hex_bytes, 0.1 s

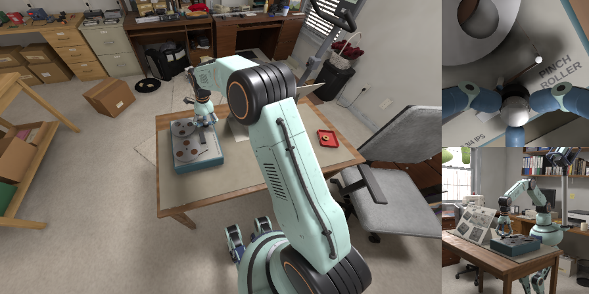R -80 560 534, -1 100 1, 77 0 63, 29, tips 0 -22 132, 19 12 132, -20 11 132. Base. Camera 665, 0 82 57, 100 0 0

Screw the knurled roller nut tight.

8038057FF7FE80A531CA7800800800800800800800800800800800800
